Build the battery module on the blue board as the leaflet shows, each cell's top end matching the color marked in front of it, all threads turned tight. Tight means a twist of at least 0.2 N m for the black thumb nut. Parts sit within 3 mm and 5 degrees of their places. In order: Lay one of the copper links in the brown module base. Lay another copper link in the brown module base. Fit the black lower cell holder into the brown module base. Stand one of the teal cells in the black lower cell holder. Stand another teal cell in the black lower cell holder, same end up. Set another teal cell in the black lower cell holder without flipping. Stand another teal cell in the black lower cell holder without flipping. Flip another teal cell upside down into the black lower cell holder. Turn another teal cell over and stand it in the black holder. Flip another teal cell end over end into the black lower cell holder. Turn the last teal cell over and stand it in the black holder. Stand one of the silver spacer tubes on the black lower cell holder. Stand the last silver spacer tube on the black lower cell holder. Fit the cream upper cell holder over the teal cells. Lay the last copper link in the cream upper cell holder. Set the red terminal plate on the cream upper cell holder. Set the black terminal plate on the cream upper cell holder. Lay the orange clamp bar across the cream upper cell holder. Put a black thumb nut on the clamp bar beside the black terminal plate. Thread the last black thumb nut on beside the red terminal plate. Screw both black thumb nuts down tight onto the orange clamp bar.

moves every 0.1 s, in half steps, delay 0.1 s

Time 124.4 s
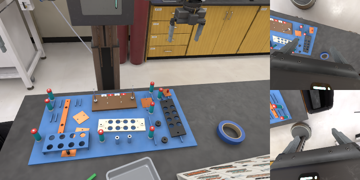C543 R349603411500600500401500486110e320511461 L556588422500600500599500514110e587507475

hold
B505500500
B518500500
B534500500
B547500500
B552500501
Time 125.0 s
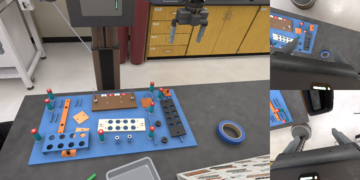C543 R351602400500600499401500486110e322511449 L557587412500600499599500514110e589507463

B549500501
B539500501
B522500500
hold
hold
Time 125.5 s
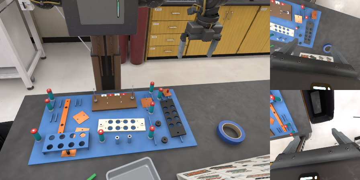C543 R354604380500600501401500485110e324511433 L560588392500600501599500514110e591507447

hold
hold
hold
hold
hold
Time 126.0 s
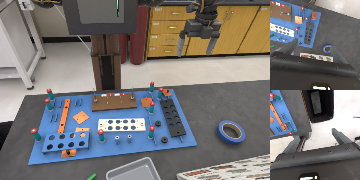C543 R354603382500600500401500485110e324511433 L560588393500600500599500514110e591507447

hold
hold
hold
hold
hold
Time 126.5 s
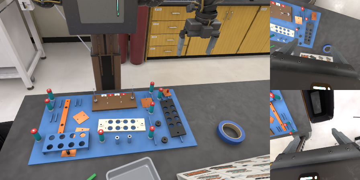C543 R353603382500600500401500485110e324511433 L560588394500600500599500514110e591507447

R498500501
R493500506499504498500
R488502507499506496500
R484504509498508494500
R481506507496510493500e477516529
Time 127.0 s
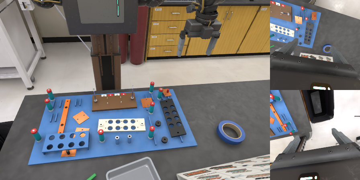C543 R352603383502600499401502489110e322513435 L560588394500600500599500514110e591507447

R480510510495512491500e472520534
R481512513497514488500e471526537
R481516515498516486500e467536538
R482522517497516482500e463546541
R488528516497516480500e461554541
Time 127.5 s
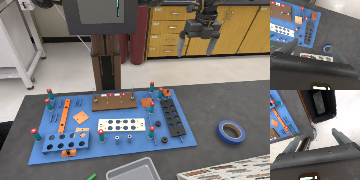C543 R347607386513599496401513501110e314521444 L560588394500600500599500514110e591507447

R495534514496516478500e463564539
R505540511498516478500e466572534
R515546508500512475500e467580530
R528550505499510473500e472588520
R546550500499508471500e480596510
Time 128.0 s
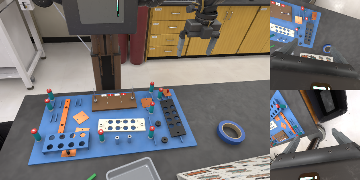C543 R349617389532594491406533511110e306539452 L560588394500600500599500514110e591507447

R561552494500504469500e484602500
R575550488500500469500e492604486
R593546483500496469500e501606471
R608538479500490469500e510600454
R620530476501486471500e522592442
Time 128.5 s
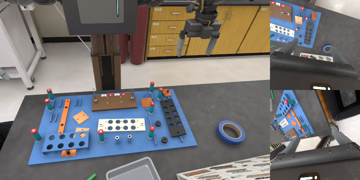C543 R368629386555583492418556511110e305565448 L560588394500600500599500514110e591507447

R631520471499482473500e533582423
R638510475500478477500e543572414
R645500476499472480500e553560405
R646492482496470485500e561540397
R645484486495468489500e569522393
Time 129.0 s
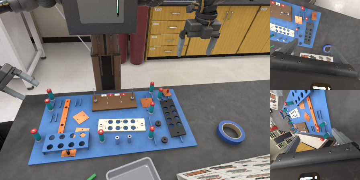C543 R402631380570571505429571495110e316581426 L560588394500600500599500514110e591507447

R639476492492466494500e573500394
R630472498491464498500e581488393
R619472503490464503500e585470399
R610472508488464507500e588454404
R596472510487466512500e590440412
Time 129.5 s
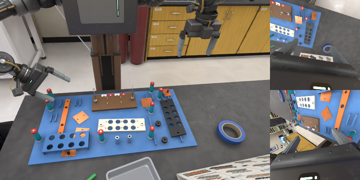C543 R433625379567571521435570469110e336577401 L560588394500600500599500514110e591507447

R581474509484468517500e591430422
R567478509482470519500e588422435
R553484506481472524500e590414443
R538490504482476526500e586412456
R525494500481480528500e582408468
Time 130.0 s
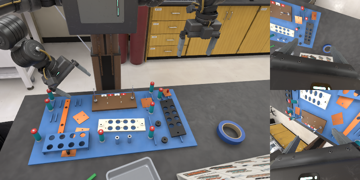C543 R449620381547585524435552444110e358558385 L560588394500600500599500514110e591507447

R509498495481484530500e575412478
R497504490480488532500e575414486
R486506485480492532500e569420494
R476506481482494532500e564426499
R471502477483496529500e557436503
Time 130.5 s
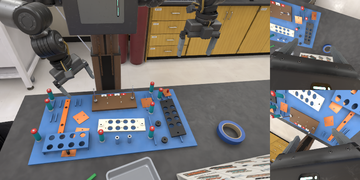C543 R448621379521597513432524431110e375538382 L560588394500600500599500514110e591507447

R469502477484498527500e549446506
R472500479485500523500e543454507
R474498482486500518500e533462508
R479496485490500515500e526472505
R484498488492500510500e518482504
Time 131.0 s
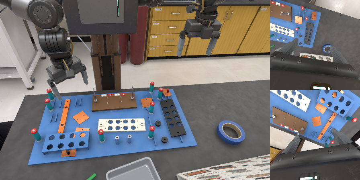C543 R442621374503600501430503429110e384527383 L560588394500600500599500514110e591507447

R492498492
R495500497499500502500
hold
hold
R501502502500500500464 L500500500500502500468
R502510501 L496506501500510500500
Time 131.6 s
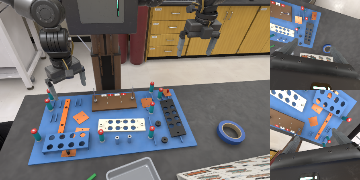C543 R441621373500600500429500429110e386526383 L560588394500600500599500514110e591507447

R502524501 L490516501502524501500
R504548499 L477534500502550501500
R506570498 L469548500503572503500
R506592500 L463562500505590503500e486518462
R509602502e524570481 L458566499505598503500e478518456
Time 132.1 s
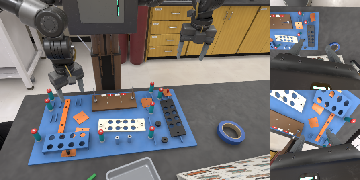C543 R442632373500600500430500429074e389535380 L555595395499600502597502477078e590510441

R507598502e524568483 L456570499505602505500e483532451
R507586502e520560489 L455568502504602507500e491546451
R506562500 L457570501505604509500e487544450
R504538501 L457568501505602509500e481540451
R502516499 L457570501503602512500e483552451
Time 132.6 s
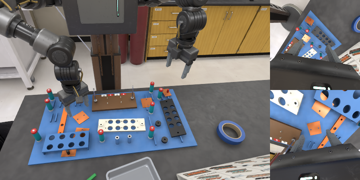C543 R443652373500600500429500429074e393549377 L545612394498600508545508411078e585519429

L455570502503602512500
L457568501504602514500
R501500502 L457568501502604514500
L456570499502604516500
L457570501502602516500
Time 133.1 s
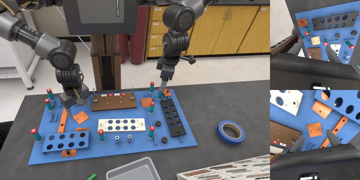C543 R444654373500600500429500429074e393549377 L534629395497599513459511409078e578531417

L457568501500602516500e466556459
L459568501501598518500
L463566502500588516500
L470562504501570512500
L481550505500542508500
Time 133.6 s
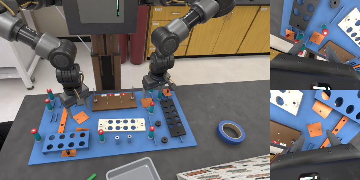C543 R444654373500600500430500429074e393549377 L524646395496598518405502468078e570543408

L491538505499520504500
L499520502
hold
hold
hold
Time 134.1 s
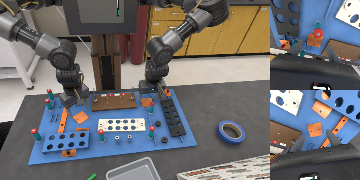C543 R444654373500600500430500429074e393549377 L523653396496598519402499481078e568547407

hold
hold
L499510504
L498524507499500498500
L499538511
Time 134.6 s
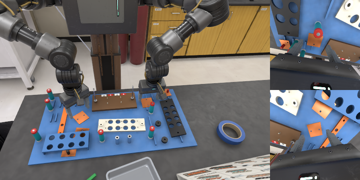C543 R444654373500600500430500429074e393549377 L522654396496598519402499481078e568549406

L498542509497498497500e503546497
L498536509
L499524504
L501510502
hold
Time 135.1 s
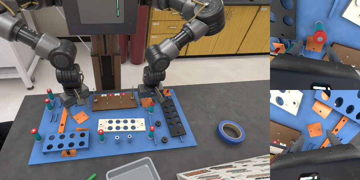C543 R444653373500600500429500429074e393549377 L522662398497598517402501480078e568556406

hold
L500500500500500500460
L500500500500500500460
L500500500500500500460
L500500500500500500460
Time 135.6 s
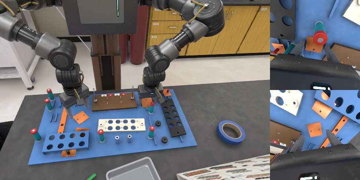C543 R444654373500600500429500429074e393549377 L522662398497598517402501480058e568556406

L500500500500500500490
L500500500500500500490
L500500500500500500490
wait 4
L499488498
L499474496
L500448492
